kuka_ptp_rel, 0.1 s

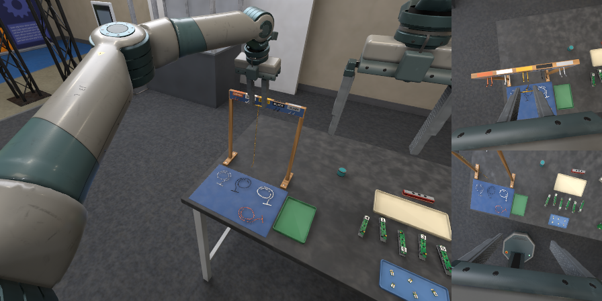R joints 113 21 -86 93 -68 101 -105, 570 -57 481, 0 0 -100, 0 -100 0, 128. L joints 105 28 -101 63 96 -79 30, 823 250 367, 26 -2 -97, -7 -100 0, 34. Torso joints 793. Camera 135 38 727, 70 34 -63, 44 -90 0

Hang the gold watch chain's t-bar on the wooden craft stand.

L: PTP_REL {A1 -0.11, A2 -0.19, A3 0.08, A4 -0.55, A5 0.09, A6 -0.02, A7 -0.60}
L: GRIP(31.2)
